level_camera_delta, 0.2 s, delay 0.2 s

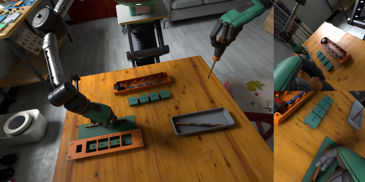R -202 521 281, -23 97 -5, 96 24 14, 45, tips 15 17 124, 24 77 126, 6 77 125, -10 40 66, -21 39 59. L 276 309 458, -3 100 -4, 100 3 1, 24, tips 14 -27 124, 23 -65 125, 6 -67 126, -10 -43 56, -21 -38 54. Base. Camera 1237, -8 77 64, 99 10 0

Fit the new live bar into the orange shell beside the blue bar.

R499504500500500500501t500500501i499501500m500500500r500500500l500501499 L500500500500500500485t503473491i498512496m499515494r500500500l501500500
